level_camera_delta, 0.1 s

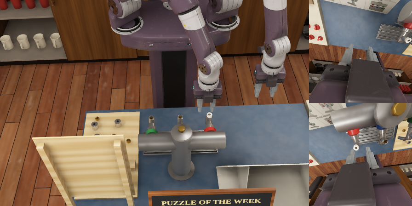R 136 1040 848, -1 100 0, -100 -1 0, 33. L 349 1009 883, 0 100 1, -100 0 1, 44. Base. Camera 1326, -4 76 64, 100 5 0

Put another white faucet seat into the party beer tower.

R455487491500500500500 L500500500500500500500 B500500500
